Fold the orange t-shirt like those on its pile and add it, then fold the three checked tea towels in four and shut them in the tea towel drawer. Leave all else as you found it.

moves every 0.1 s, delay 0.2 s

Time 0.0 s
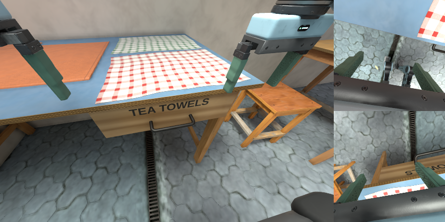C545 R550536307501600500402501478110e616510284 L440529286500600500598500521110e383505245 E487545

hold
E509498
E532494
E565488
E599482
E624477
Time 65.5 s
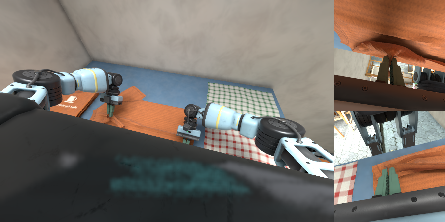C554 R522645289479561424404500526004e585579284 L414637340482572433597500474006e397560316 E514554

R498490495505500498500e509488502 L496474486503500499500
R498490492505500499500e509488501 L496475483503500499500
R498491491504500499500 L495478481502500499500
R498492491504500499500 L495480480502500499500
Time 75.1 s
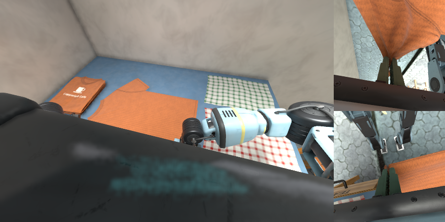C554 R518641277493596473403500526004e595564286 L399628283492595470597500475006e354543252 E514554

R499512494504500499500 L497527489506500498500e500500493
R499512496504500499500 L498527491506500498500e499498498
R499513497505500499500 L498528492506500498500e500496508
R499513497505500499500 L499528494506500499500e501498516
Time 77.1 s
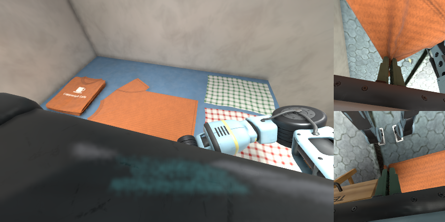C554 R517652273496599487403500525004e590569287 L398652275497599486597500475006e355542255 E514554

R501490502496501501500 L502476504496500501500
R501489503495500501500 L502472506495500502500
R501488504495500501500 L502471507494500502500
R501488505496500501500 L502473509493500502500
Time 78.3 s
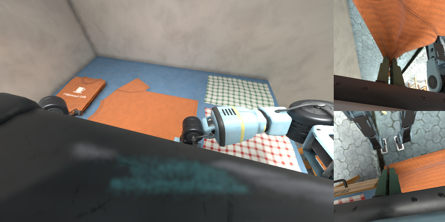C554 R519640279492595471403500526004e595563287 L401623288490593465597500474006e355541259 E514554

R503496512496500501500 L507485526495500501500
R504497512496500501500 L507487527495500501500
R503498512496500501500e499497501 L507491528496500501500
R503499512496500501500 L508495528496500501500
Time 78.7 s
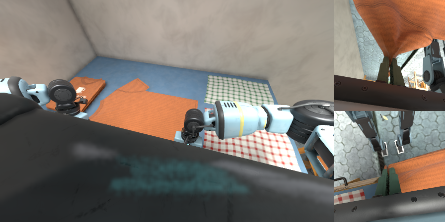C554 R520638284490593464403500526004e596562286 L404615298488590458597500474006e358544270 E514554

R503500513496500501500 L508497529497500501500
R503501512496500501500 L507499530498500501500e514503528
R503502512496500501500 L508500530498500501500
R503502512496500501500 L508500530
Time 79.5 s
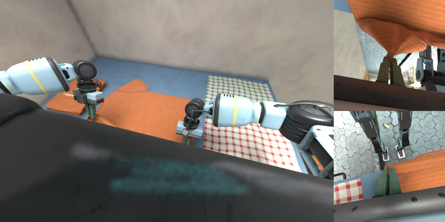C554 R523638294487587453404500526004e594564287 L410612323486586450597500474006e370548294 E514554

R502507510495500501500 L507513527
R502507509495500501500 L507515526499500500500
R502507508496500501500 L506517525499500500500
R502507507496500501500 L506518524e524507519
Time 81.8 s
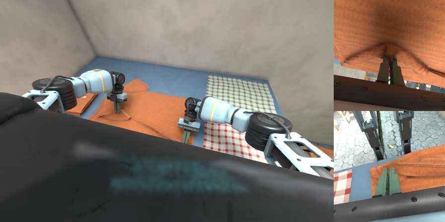C554 R525649303481567428403500526004e576578287 L419649356486585449597501474006e406568318 E514554

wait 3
R504501501500500500517 L500501502500500500515
R507502502500500500533 L501502504500500499531
R511501505 L502502507502500499500
R512500508500500500528 L503500511505500498520
R510499512501500499500 L504499515507500497500
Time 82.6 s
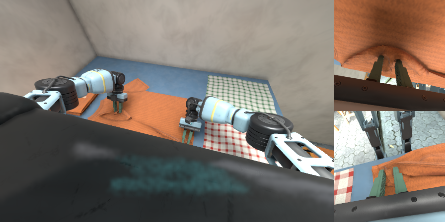C554 R527650304481567428403500526026e576578287 L419650357487585449597500474034e407569318 E514554

R508498513503500499505 L504498517508500497504
R506497514506500498500 L505497517509500498500e496492502
R506496515508500498503 L505495517510500498503e494490501
R505494515508499498500 L504494515510500497500
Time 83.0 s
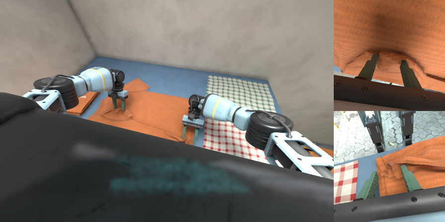C554 R532649309481569430404500526051e576577288 L421649363490590459597499474051e407568318 E514554

R505492516509500498500 L503492513509500497500
R504494514509500497500 L502493510507500498500
R504493514509500497500 L502492509507500498500
R503492513508500498500 L502491508506500498500
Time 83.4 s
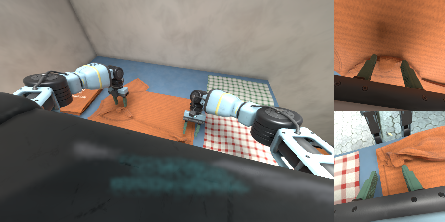C554 R534647315484578439403500526054e579573289 L422646369493595471597499474054e404564318 E514554

R503491513508500498500 L502490507506500498500
R503491513508500498500 L502490506506500499500
R504490513508500498500 L501490506506499499500
R503490513509500498500 L502489505506500498500
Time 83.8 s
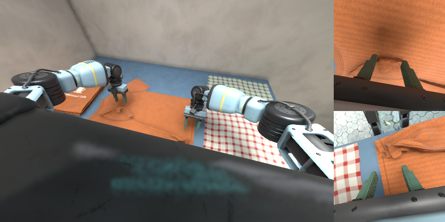C554 R535643321487585450403501526054e582568290 L423642372495598480597499474054e399562317 E514554

R503489513509500498500 L501488505506500498500
R503488512508500498500e507484502 L501488505506500498500
R503488511508500498500 L501487504506500498500
R503487511508500498500 L501486504506500499500
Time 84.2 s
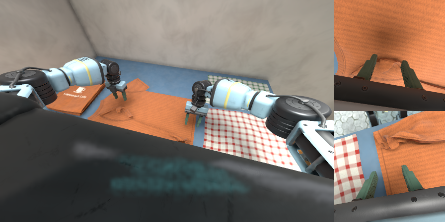C554 R537639326490591461403500526054e585563291 L423637375498599489597500475054e395559315 E514554

R503487511508500498500 L500486503506500499500
R503489509507500498500 L501489502505500499500
R501493505505500499500 L500493501503500499500
R500496502
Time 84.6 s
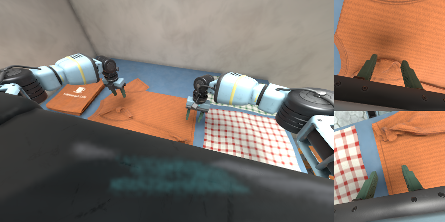C554 R538633331493596472403500526054e588557291 L424632376500600498597500475054e390556312 E514554

L500499500
hold
hold
L500499500
R500499501 L500498501
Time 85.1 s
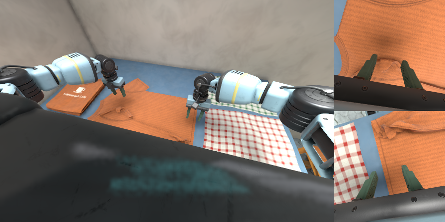C554 R538632332493597475403500525054e589555291 L424630376500600500597500475054e388555311 E514554

R500498501500500499500e503500503 Le497499501
Re506502505 Le494501502
Re510505506 L499500499500500500500e492506501
Re511504506 L500496501e491507500
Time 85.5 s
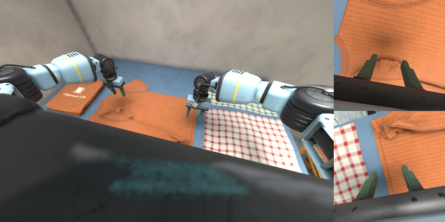C554 R538630331494597475403500526054e589553290 L424629375500600500597500475054e388554310 E514554

Re512507507 Le491509501
R500498500e512509508 Le491512502
Re513510508 Le491514501
Re511511507 Le492515501
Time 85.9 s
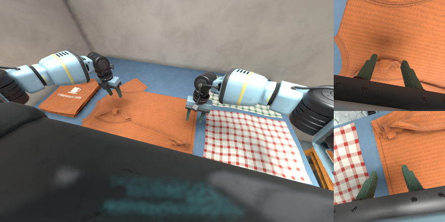C554 R536624324494597475403501526054e591550286 L422623368500600500597500475054e383551304 E514554

Re510513506 Le493517501
Re509512506 Le494517501
R500500500e508514506 Le495518501
Re507514505 Le496518501
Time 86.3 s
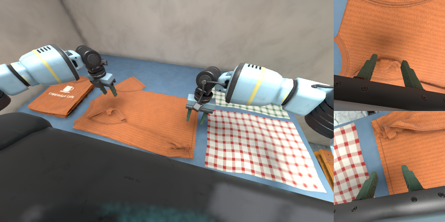C554 R534614316494597475403501526054e594545282 L420612361500600500597500475054e377548298 E514554

Re506513504 Le497517502
R500500500e505512504 L500500500e497516502
Re505514504 Le498518502
Re504514503 Le498518502
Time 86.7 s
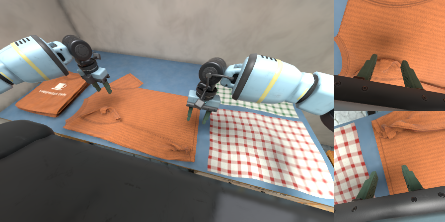C554 R533603311494597476403501526054e596540279 L418601355500600500597500474054e374544293 E514554

Re503511502 L500500500e499515502
R500500500e502509502 Le500512502
R500501500499500501500e501508501 Le500510502
Re501507501 L500502500e500509502
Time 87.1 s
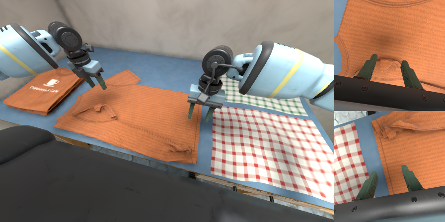C554 R532593307494597476403501526054e597536276 L417591352500600500597500475054e372541290 E514554

R500501500500500500500 Le500507501
L500502500
hold
hold
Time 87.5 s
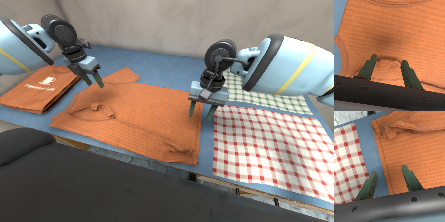C554 R531588306494597475403500526054e597534276 L417587350500600500597500474054e372541289 E514554

hold
hold
hold
B501501500
B506505500
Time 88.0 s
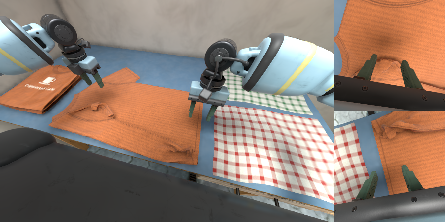C554 R531589306494597475403500526054e597534276 L417587351500600500597500474054e372541289 E514554

B515513500
B526521499
B533527499
B537530499
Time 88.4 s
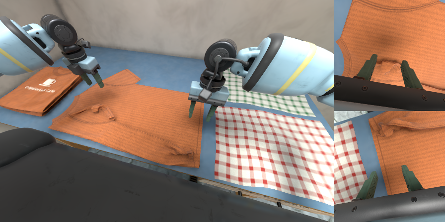C554 R531589306493597475403500526054e597534275 L417587351500600501597500474054e372541289 E514554

B537530500
B533527500
B526521500
B516514499
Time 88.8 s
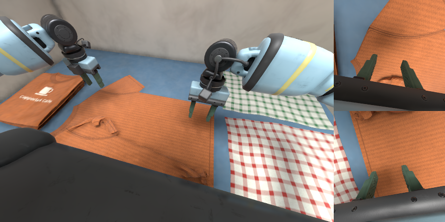C554 R531589306494597475403500526054e598534273 L417587351500600500597500474054e373541287 E514554

hold
hold
hold
R501500500
